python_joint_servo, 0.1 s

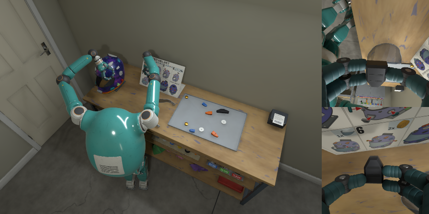R joints 112 29 -92 31 -71 88 -38, 660 -136 967, 0 1 -100, -47 -88 0, 21, tips 0 -21 130, 12 17 131, -12 17 131. L joints 104 66 -65 83 -47 92 24, 477 136 1108, -27 -51 -82, 91 -41 -4, 22, tips 0 21 129, 12 -18 130, -12 -18 130. Torso joints 451. Base. Camera -652 -432 2211, 61 10 -79, 10 -99 -5
right.servo_j([1.948, 0.509, -1.605, 0.548, -1.236, 1.535, -0.655])
right.gripper.move(0.021)
right.move_thumb(0.000, -0.021, 0.130)
right.move_index(0.012, 0.017, 0.131)
right.move_middle(-0.012, 0.017, 0.131)
left.servo_j([1.816, 1.146, -1.131, 1.456, -0.821, 1.612, 0.421])
left.gripper.move(0.022)
left.move_thumb(0.000, 0.021, 0.129)
left.move_index(0.012, -0.018, 0.130)
left.move_middle(-0.012, -0.018, 0.130)
torso.move(0.451)
base.move(0.000, 0.000, 0.000)

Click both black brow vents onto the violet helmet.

right.servo_j([1.948, 0.519, -1.604, 0.565, -1.236, 1.531, -0.648])
right.gripper.move(0.007)
right.move_thumb(0.000, -0.006, 0.119)
right.move_index(0.012, 0.006, 0.126)
right.move_middle(-0.012, 0.005, 0.125)
left.servo_j([1.818, 1.145, -1.131, 1.458, -0.822, 1.612, 0.424])
left.gripper.move(0.008)
left.move_thumb(0.000, 0.008, 0.122)
left.move_index(0.012, -0.008, 0.125)
left.move_middle(-0.012, -0.008, 0.125)
base.move(0.007, 0.026, 0.049)
